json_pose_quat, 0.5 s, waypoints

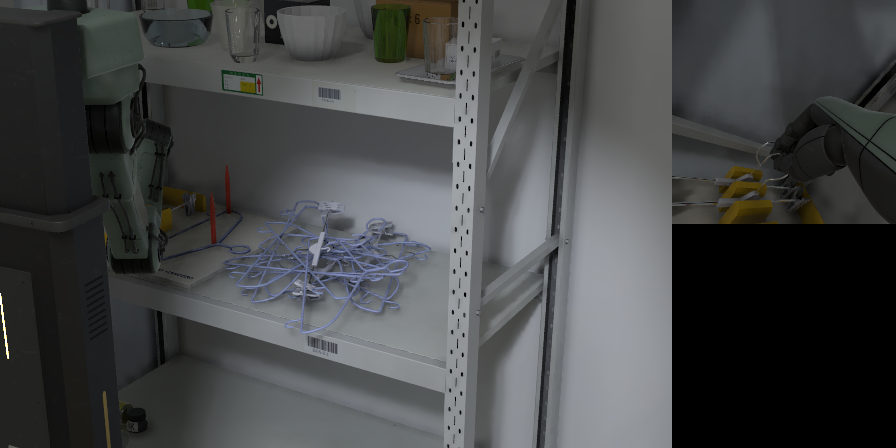R 685 452 139, 28 42 -86, 49 71 51, 0, tips 20 51 148, 31 61 150, 8 61 150, -13 52 68. Base. Camera -1274 -1101 901, 84 41 -35, 44 -90 -1
{"arm": {"position": [0.685, 0.452, 0.139], "rotation": [0.075, 0.285, 0.922, 0.252], "gripper": 0.000, "thumb": [0.020, 0.051, 0.148], "index": [0.031, 0.061, 0.150], "middle": [0.008, 0.061, 0.150], "ring": [-0.013, 0.052, 0.068]}, "base": [0.000, 0.000, 0.000]}

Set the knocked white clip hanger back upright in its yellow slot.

{"arm": {"position": [0.685, 0.453, 0.137], "rotation": [0.042, 0.164, 0.944, 0.283], "thumb": [0.021, 0.063, 0.144], "index": [0.029, 0.055, 0.147], "middle": [0.008, 0.056, 0.147]}}
